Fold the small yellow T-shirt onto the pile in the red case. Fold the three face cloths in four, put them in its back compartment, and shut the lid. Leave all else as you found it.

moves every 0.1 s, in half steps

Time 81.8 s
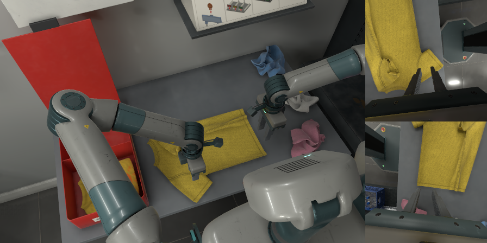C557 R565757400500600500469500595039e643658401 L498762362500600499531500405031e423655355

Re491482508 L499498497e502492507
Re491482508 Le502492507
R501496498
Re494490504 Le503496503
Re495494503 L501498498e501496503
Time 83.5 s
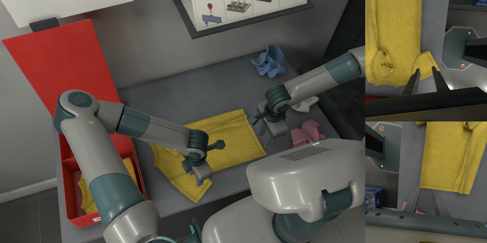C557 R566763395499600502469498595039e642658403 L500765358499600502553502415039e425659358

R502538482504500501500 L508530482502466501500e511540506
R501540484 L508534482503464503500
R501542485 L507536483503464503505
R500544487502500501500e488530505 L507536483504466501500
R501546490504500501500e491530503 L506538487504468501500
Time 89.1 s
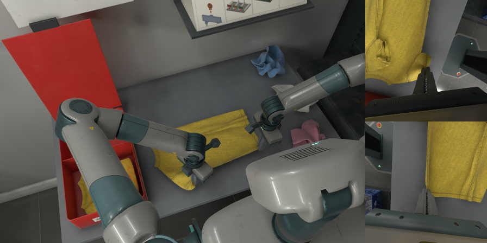C557 R565778396499600500469500595003e638668404 L499770359500600501566501425003e423664357

R492478518 L484450543500530500500
R491480520 L483456547500530500500
R491484522 L481464553500530500500
R492486525 L479470558500532500500e499458496
R491488527 L478476562500532500500e497470495
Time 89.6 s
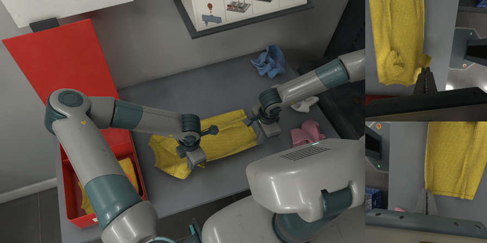C557 R563774401500600500469500595003e637665405 L495761370500600500548500412003e422654356

R492488525e487488508 L478480562500532500500e503476499
R490492524496500499500 L479488558496530499500
R491496522490500497500 L480494555492530498500
R494500519485500493500 L482500549487528496500
R494500517481500494500 L483506545482526496500
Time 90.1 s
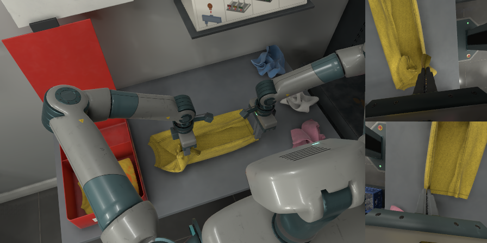C557 R561773407501600495469505595003e634663406 L491759383501600496527496404003e422651355

R494500517479500493500 L486508544478524495500
R493502517479500493500 L486510542478524495500
R493502517479500493500 L488512538477526495500
R493502515477500493500 L488514536477526495500
R494504513477500493500 L486516536476526496500
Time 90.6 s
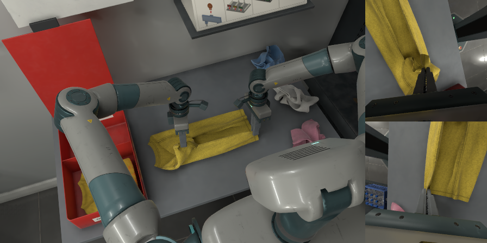C557 R560773411506598479469522593003e628665408 L488761392502598478509478403003e427658359

R494506513476500490500 L486520536478524497500
R494508513478500491500 L487524534477524499500
R496508513476500490500 L490528530477524501500
R496510511475500492500 L491530529476524503500
R494512511475500492500 L491532527476524503500
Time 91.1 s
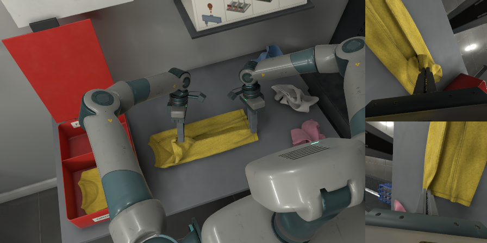C557 R559775414512592462471540587003e619671410 L485767400498592461491461409003e439668366

R495514509473500491500 L489534526477524505500
R495516509473500491500 L490534524477524507500
R496514505475500492500 L492530518482520509500
R496510505483500493500 L494522511487514508500
R498504499491500495500 L496512505494508506500
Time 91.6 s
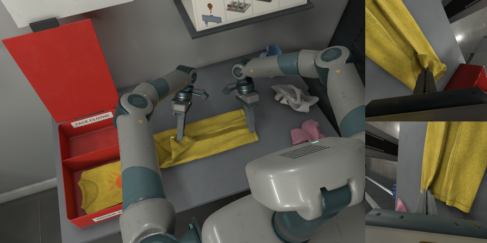C557 R558779416517582445474557578003e607680410 L484774405488584447480446418003e458680371

L498504499
hold
L499498496500502500500
hold
hold
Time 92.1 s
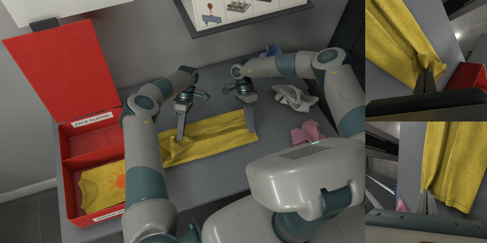C557 R558779416518581445475558577003e606680410 L484774406485583447479445419003e461681371

hold
R499498497 L496502494498500499500
R499500497 L490506491
L487510487499500497500
R499502497 L487508487499500497500
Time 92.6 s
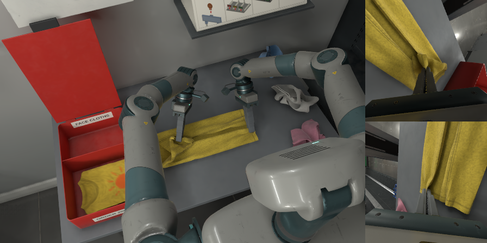C557 R558779416518581444475558577003e605681410 L482776405486583446479444420003e460682371

L490506491
hold
hold
hold
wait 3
L497496495
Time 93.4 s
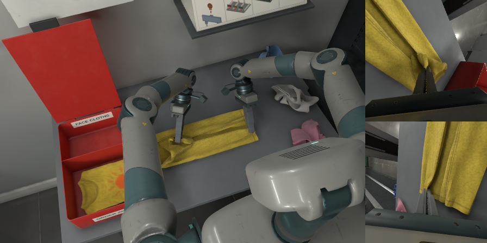C557 R558780416518581445475558577003e605681410 L482776404486583445479444420003e459682371

hold
hold
hold
hold
R501496498499500502515 L499498497500500500515
hold
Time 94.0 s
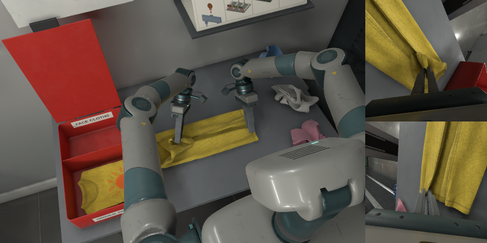C557 R558780416518581444475558577018e605681410 L481776404486583445479444420018e459682371

hold
hold
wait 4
R494494511501500498503 L501494511500500500503
R491490522501498498506e464498501 L505488525502500501506
R488484530506498502500 L507482538506496500500
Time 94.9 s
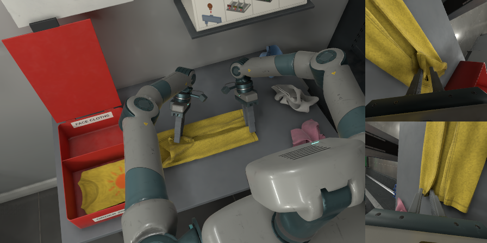C557 R558779418518581444475559577024e604681411 L482776406486583445479444420024e461683371

R491478529513496506503 L508476540514490502500
R496470524522494511500 L505472537522484503500
R498462518527492513503 L506466533528480505505
R499458515529490514500 L506466527530476504500
R500458513529490514500 L509464524532474504500
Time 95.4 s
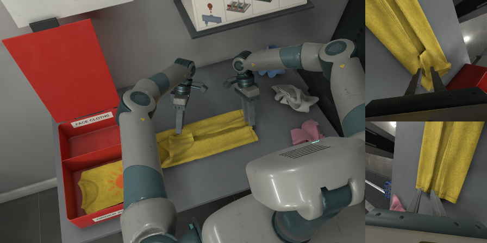C557 R557774423515588455468547582030e610672411 L483771414489589455488454412029e458676371

R501460509527486515500 L511466518528472503500
R503462505523482514504 L516466516527470502504e461450491
R506462502521476513500 L519468512523470499500
R509464499519474512500 L519468512523468499500
R510464495519474512500 L519470512521468499500
